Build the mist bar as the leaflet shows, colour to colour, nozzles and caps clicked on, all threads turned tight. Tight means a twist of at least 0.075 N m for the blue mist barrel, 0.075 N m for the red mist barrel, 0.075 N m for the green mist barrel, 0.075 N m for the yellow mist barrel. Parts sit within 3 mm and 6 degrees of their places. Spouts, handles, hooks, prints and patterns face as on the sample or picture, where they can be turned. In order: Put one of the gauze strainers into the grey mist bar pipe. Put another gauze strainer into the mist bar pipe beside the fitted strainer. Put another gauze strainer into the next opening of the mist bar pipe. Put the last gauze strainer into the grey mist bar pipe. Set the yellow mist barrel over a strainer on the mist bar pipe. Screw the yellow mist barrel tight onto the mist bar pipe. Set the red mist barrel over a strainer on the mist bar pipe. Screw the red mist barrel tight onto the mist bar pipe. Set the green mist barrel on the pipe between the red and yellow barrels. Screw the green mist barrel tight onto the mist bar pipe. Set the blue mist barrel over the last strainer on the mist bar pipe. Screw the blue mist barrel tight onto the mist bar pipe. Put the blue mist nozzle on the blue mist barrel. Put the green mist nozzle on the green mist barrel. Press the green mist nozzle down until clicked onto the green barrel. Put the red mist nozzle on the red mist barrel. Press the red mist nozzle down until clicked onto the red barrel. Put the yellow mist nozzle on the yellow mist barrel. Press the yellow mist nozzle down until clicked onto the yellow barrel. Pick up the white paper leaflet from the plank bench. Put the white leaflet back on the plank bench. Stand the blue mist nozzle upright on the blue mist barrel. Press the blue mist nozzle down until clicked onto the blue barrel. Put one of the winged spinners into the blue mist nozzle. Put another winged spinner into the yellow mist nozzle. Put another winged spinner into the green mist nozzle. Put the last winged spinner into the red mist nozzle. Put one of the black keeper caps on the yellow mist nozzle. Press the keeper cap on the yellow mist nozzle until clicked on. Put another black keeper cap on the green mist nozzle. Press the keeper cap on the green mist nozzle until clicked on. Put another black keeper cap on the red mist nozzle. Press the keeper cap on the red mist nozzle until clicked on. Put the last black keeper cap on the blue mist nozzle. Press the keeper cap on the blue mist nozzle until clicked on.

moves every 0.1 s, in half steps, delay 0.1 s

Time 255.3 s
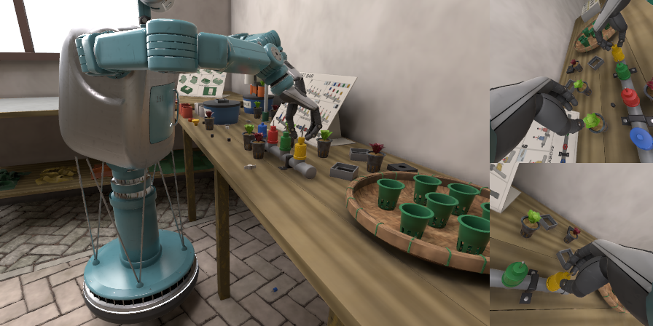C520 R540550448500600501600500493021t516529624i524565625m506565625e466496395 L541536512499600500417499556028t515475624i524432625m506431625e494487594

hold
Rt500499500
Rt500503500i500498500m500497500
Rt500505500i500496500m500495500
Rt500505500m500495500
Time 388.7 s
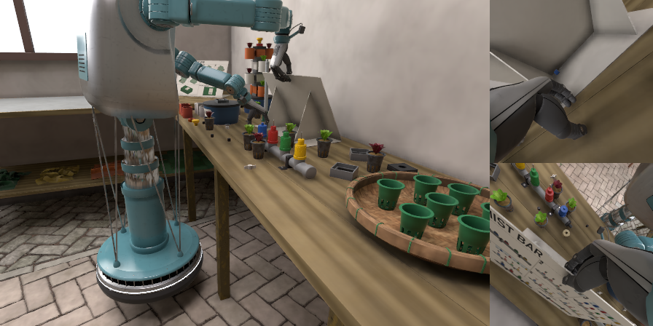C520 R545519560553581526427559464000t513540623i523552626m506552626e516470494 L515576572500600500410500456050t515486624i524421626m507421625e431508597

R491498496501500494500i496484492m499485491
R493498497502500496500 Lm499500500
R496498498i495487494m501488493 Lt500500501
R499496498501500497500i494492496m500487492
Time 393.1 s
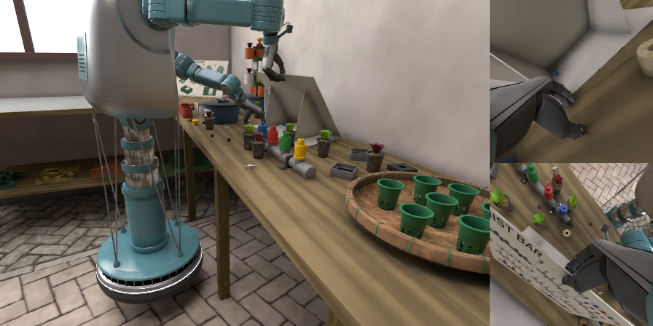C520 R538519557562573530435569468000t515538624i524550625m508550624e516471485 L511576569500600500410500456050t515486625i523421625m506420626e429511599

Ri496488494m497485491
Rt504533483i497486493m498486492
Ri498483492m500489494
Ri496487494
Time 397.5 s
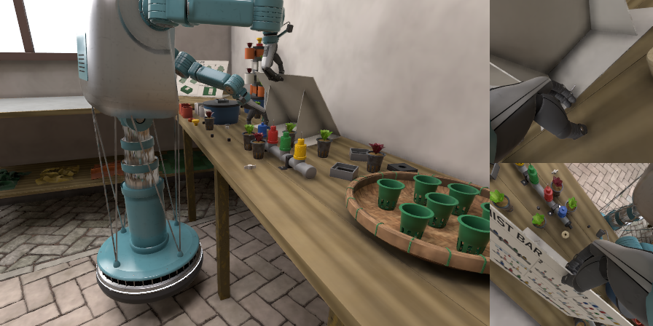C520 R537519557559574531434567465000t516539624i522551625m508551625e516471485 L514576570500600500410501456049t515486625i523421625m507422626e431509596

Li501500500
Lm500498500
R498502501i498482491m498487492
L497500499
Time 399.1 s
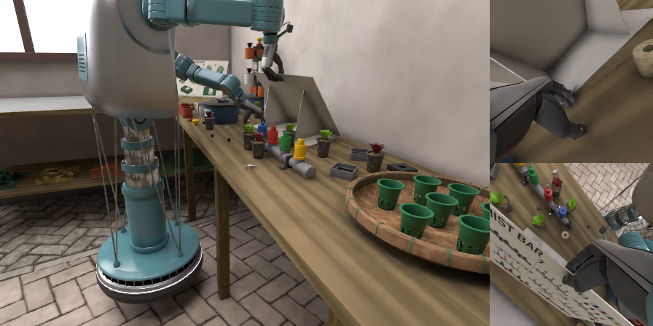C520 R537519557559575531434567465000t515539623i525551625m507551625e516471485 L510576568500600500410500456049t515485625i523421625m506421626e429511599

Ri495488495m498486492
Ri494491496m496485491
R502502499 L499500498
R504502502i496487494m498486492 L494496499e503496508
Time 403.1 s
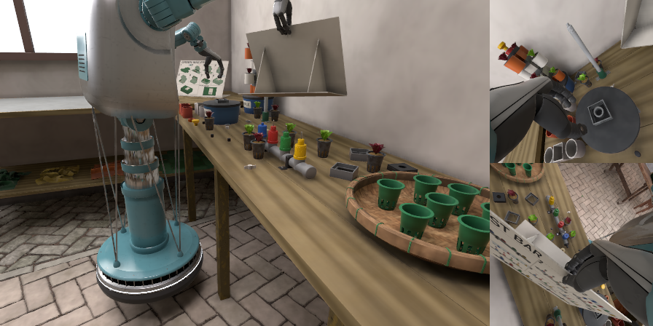C520 R541475554534585540446553435000t515540624i524551625m507552625e511436491 L462521628500600500418500442049t515485625i523421625m506421626e386484661

R492494495498468504500e494486494
R494492494498466501500i496483491m498485491e495488496
R495494496497466499500i498480490m499486493e495490496
R496494498497466499500e493486497
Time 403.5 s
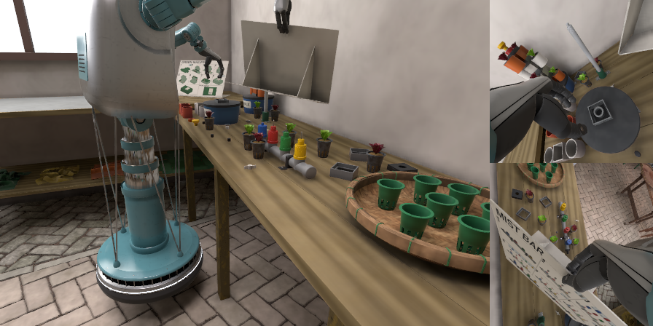C520 R539474553522586545462550422000t516539624i523552625m507551624e509434490 L461522628500600500418500442049t515485625i523421625m506421626e386484661

R496494498498464501500i495484493m498486492
R497494495498464501500i495486494m498485491e493486497
R498496497497464499500i495490495
R497496499497464499500e494488499
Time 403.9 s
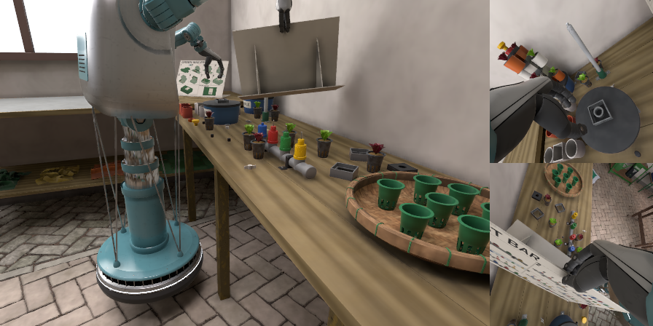C520 R538473552507588548487548413000t514539624i523550625m505552626e508431489 L462522628500600500418500442049t515485625i523421625m506421626e386484661

R500496500498464501500i496485493m500486492
R502496499498464501500
R503498498497464499500i493486493m501490494
R504498500499464498500i493489495m502490495
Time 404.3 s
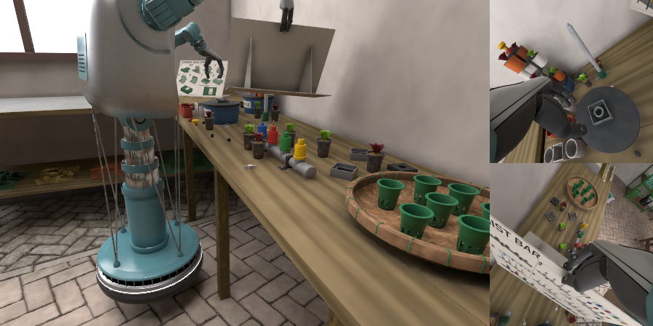C520 R538473552494589546511546412000t515539624i526550625m505552625e508430489 L462522628500600500418500442049t515485625i523421625m506421626e386484661

R504498502499464498500i494488494m500486493
R504498502499464498500i496485493m497483490
R504496502499464498500m496482489
R504498502498466501500i497483492m496482489
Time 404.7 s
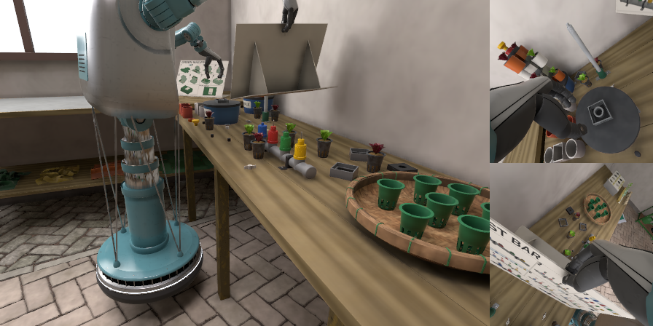C520 R538473553483589541535545418000t514539624i520551625m507552625e508431489 L462522628500600500418500442049t515485625i523421625m506421626e386484661

R507498503498466501500i498482491m497484490
R507498503499464498500m498486492
R507498503499464498500i496483491
R507498503499464498500i496485493m498486492
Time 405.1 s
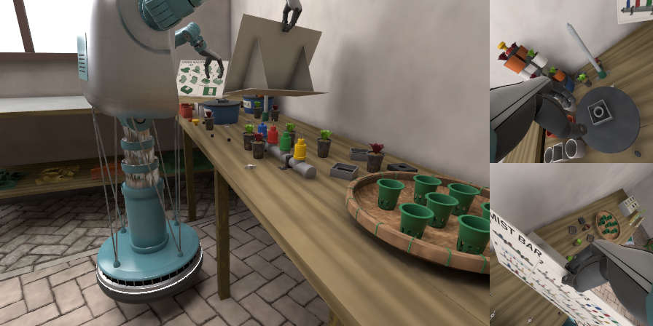C520 R539473553474590535554544428000t516539624i524550625m507551625e509432489 L462522628500600500418500442049t515485625i523421625m506421626e386484661

R508498505499464498500i495487494m498485491
R508496505499464498500
R508496505499464498500i498482491
R508498505499464498500i499480490m500486492
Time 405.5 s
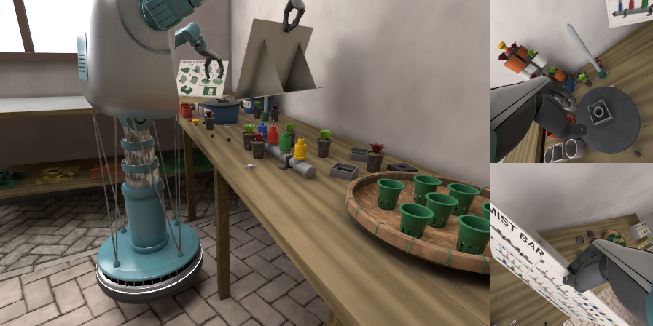C520 R541473554466591525574542447000t515539624i520552625m505550625e509433490 L462521628500600500418500442049t515485625i523421625m506421626e386484661

R509500506499466498500i498481490m500488493e499498503
R510498508499466498500i496484492m501491494e498496504
R512498507500464496500i496486493m502491495
R514500508500464496500t503532484m500488493
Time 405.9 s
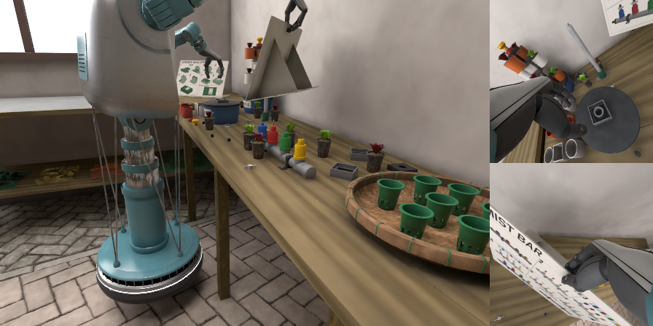C520 R543473555463592514586540468000t516539624i524551625m508552625e509433490 L462522628500600500418500442049t515485625i523421625m506421626e386484661

R519502507500464496500m497483489
R523504509500462496500
R525506510498464494500t504531484m498484490
R525508513498464494500i496485493m499486492
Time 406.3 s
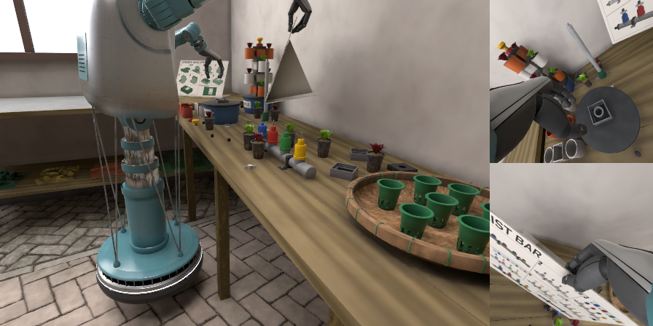C520 R547474556464593504592537490000t515539624i523551625m505551624e510434491 L462521628500600500418500442049t515485625i523421625m506421626e386484661

R526508512500466493500
R526508512501470494500i495486493
R526510512501472494500i494490495m498485491
R525512510501476494500i495489495m497483490
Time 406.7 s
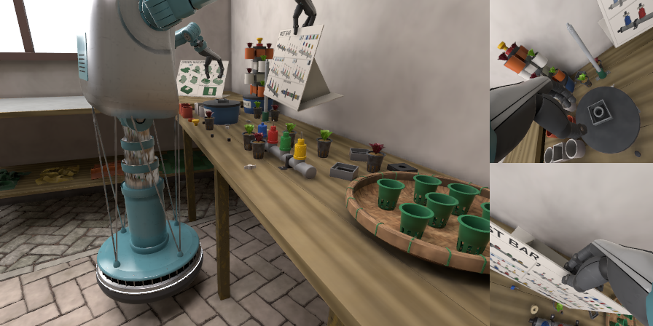C520 R553476558468595496594532512000t515539624i524550625m507552625e511437493 L462521628500600500418500442049t515485625i523421625m506421626e386484661

R525518510501480494500i496486494
R525522510501482494500i496486494m499485491
R527530509501482494500i496484492
R525534510502486496500
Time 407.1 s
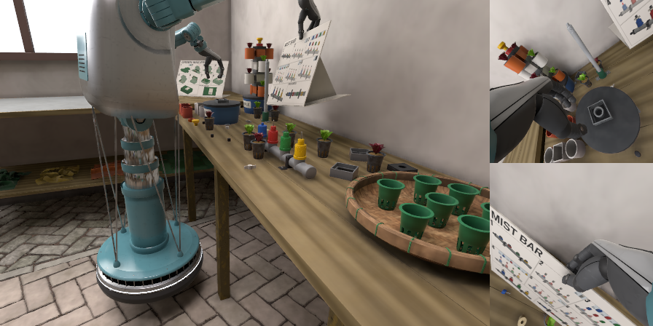C520 R559482560473596491592528529000t517539624i527551625m506550624e512441496 L462521628500600500418500442049t515485625i523421625m506421626e386484661

R520538509502490496500i493488495m499488493
R513540506502492496500i494492496m499486492
R508548502i494492496m498482489
R506552501501500497500i495489494m495480487
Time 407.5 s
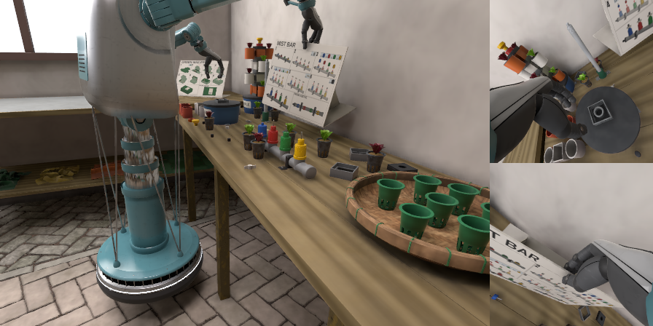C520 R563492562476597491590526535000t514540623i524550625m508553626e514446496 L462521628500600500418500442049t515485625i523421625m506421626e386484661

R503556501i496487494m497481488
R503554501i496485493m498484491
R503542501502500499500
R501526502i493488495m499487493
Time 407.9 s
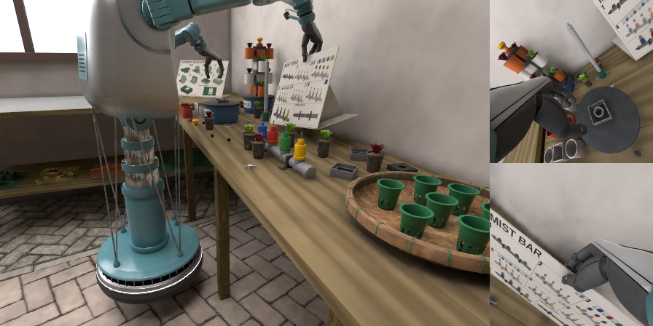C520 R564503562477597491591524534000t516539624i528550625m507551625e515451495 L462522628500600500418500442049t515485625i523421625m506421626e386484661

R500510500m497484490
hold
Rt506530484i495487493
hold
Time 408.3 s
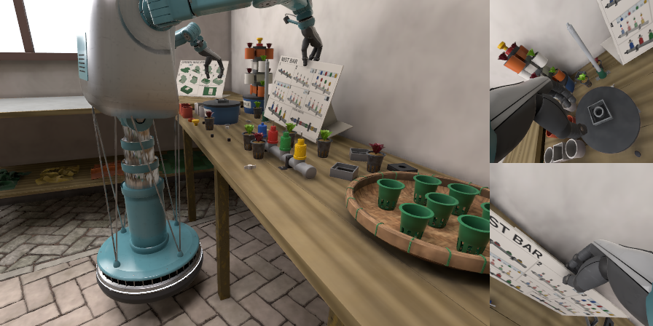C520 R564505562477597492591524535000t514540623i523551625m507552625e515451494 L462521628500600500418500442049t515485625i523421625m506421626e386484661

Ri496484492
Rt506530485i497482492
R501500502
R504504502
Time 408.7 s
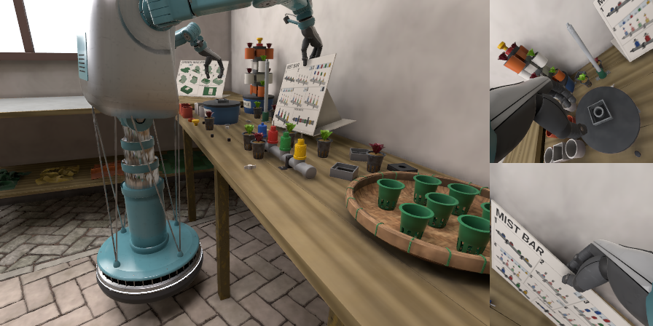C520 R564505562478597492591524534000t516540624i523552626m507551625e515451494 L462521628500600500418500442049t515485625i523421625m506421626e386484661

R508508505498498501500
R510510505t504531484i496485492
R512512504499498498500
R511512502
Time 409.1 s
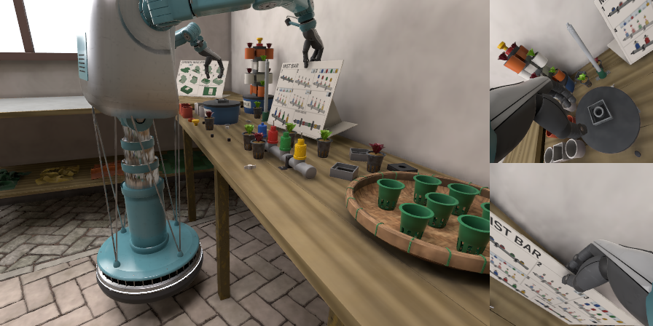C520 R566507563477597491590525535000t515539624i523551625m507551625e515452496 L462522628500600500418500442049t515485625i523421625m506421626e386484661

R509510504
R507508503i497483492
R505508504
R506508501
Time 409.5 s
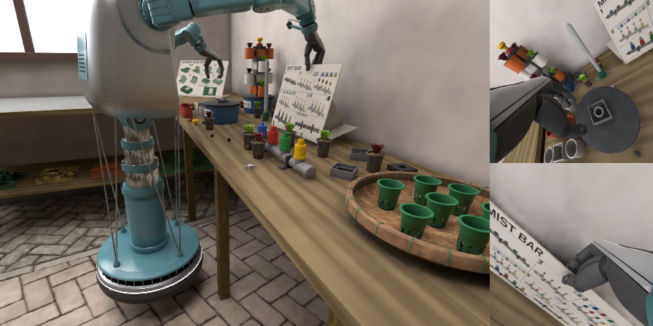C520 R568510564478597491590524536000t515539624i522551625m507551625e515454499 L462522628500600500418500442049t515485625i523421625m506421626e386484661

R506506501
R504506502
R502506503
R504504502
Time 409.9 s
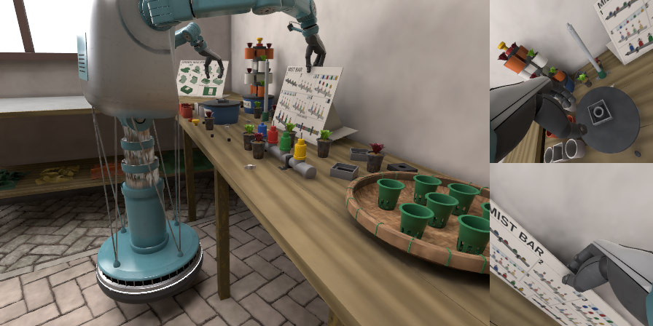C520 R569512564478597491590524536000t515539624i522551625m507551625e515455499 L462521628500600500418500442049t515485625i523421625m506421626e386484661

R503502501
R501502502
hold
hold
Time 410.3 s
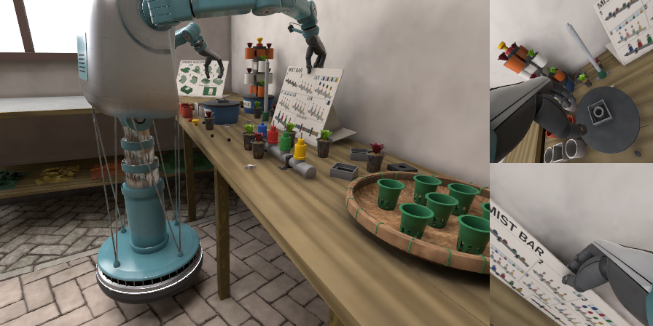C520 R569513564478597491590524536000t515539624i521551625m507551625e515456500 L462521628500600500418500442049t515485625i523421625m506421626e386484661

hold
R502500499
R506500501
R508502502500498500500
R509502504
R513502506501498497500
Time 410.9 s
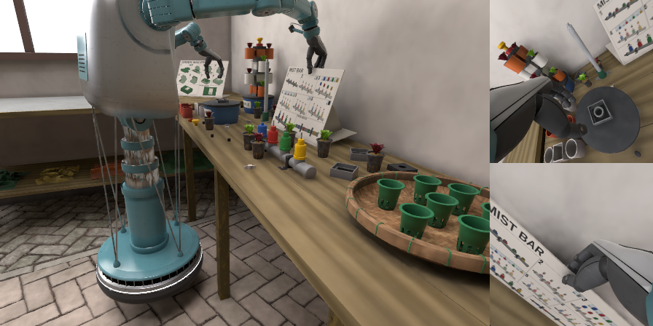C520 R570513565478597491590524536000t515539624i521551625m507551625e515456501 L462522628500600500418500442049t515485625i523421625m506421626e386484661

R514504508
R517506508501500497500
R520508509501500497500t503530484m498484490
R523508509501498497500
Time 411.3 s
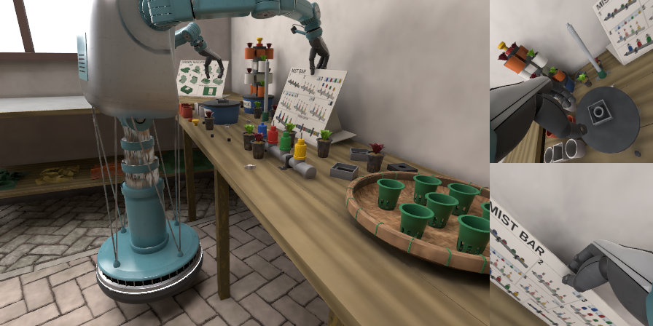C520 R574514566479597491590522537000t515540624i521551625m507551625e515458505 L462521628500600500418500442049t515485625i523421625m506421626e386484661

R523510509501498497500
R520510509501500497500t504530485m499486491
R519510507501500494500
R520510509
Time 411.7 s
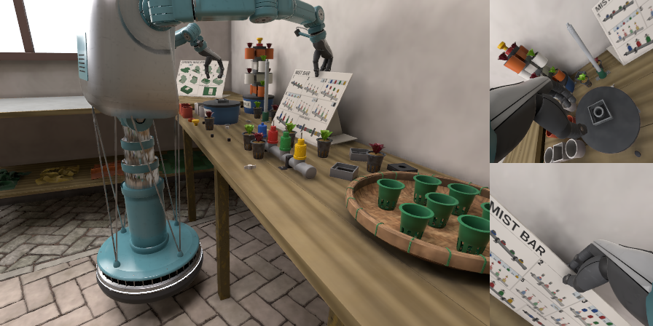C520 R579516568481598492590521538000t514540623i521552625m507552625e513461512 L462521628500600500418500442049t515485625i523421625m506421626e386484661

R519512507500500496500t504529485m498483489
R513510506501500497500
R509506504501500497500
R506504501m499485491
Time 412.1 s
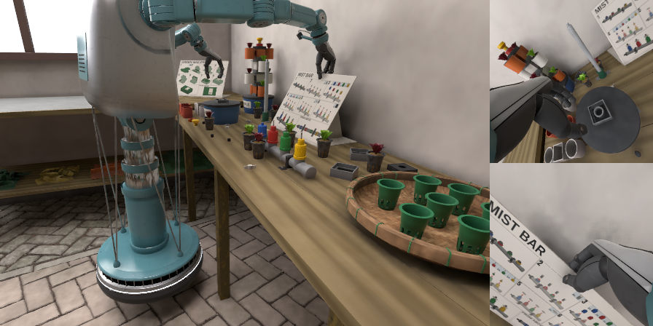C520 R582518569483598493591518538000t514540623i521552625m505552625e512464518 L462522628500600500418500442049t515485625i523421625m506421626e386484661

hold
hold
Rt503528486m498482489
hold
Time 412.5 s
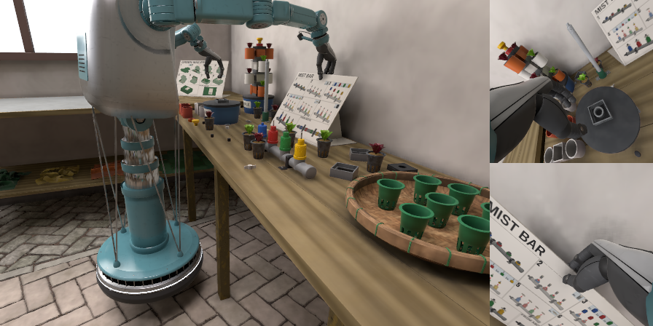C520 R583519570484598493591518538000t515541623i521552625m507552625e511464519 L462521628500600500418500442049t515485625i523421625m506421626e386484661

hold
R500498500m499484490
hold
hold
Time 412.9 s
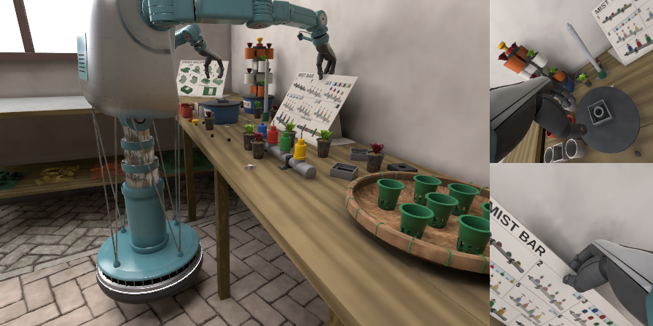C520 R583519570484598493591518538000t514541623i521552625m506552625e512464519 L462522628500600500418500442049t515485625i523421625m506421626e386484661

hold
R500502500t502518493i499488495m500490494 Lt500496500i500504500m500505500
Rt500503499i500498499m500498499 Lt500495500i500505500
Rt500499500i499501500m499501500 Lt500495500i500505500m500505500
Rt500499500i499501500m499501500 Lt500495500i500504500m500504500
